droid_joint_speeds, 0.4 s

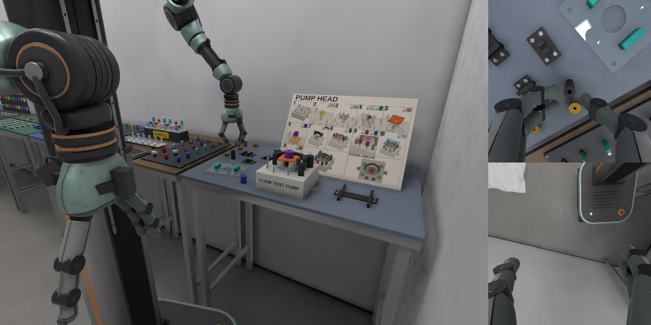R joints -44 19 125 14 -80 -79, 182 -289 138, 0 0 -100, 0 100 0, 126, tips 0 -75 146, 12 74 147, -12 74 147. L joints -55 53 98 46 -41 45, 121 483 72, 0 0 -100, -82 -57 0, 25, tips 0 22 145, 12 -20 147, -12 -21 147. Torso joints 945. Base. Camera 412 -512 374, -22 91 -35, 97 23 -2

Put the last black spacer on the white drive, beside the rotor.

[0.00, 0.00, 0.00, 0.00, 0.00, 0.00, 0.00, 0.000, 0.000, 0.000, 0.000, 0.000, 0.000, 0.000, 0.000, 0.000, 0.05, -0.06, -0.05, 0.00, -0.02, -0.07, 0.80, 0.000, 0.000, 0.000, 0.000, 0.000, 0.000, 0.000, 0.000, 0.000, 0.000, 0.000, 0.000, 0.000]
